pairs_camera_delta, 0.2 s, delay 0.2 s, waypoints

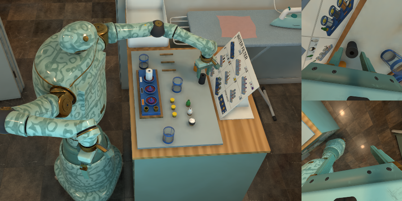R -220 235 1354, -3 65 76, -28 73 -63, 110. L 301 -150 2053, -3 64 77, -91 30 -28, 53. Base. Camera 2427, 3 -64 -77

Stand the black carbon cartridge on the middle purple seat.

R: position x=+0 y=+0 z=+0 rotation rx=+0.0 ry=+0.0 rz=+0.0 | L: position x=+0 y=+10 z=+11 rotation rx=+0.2 ry=-0.5 rz=+0.2 | base forward=+0 left=+0 turn_left=+0.0
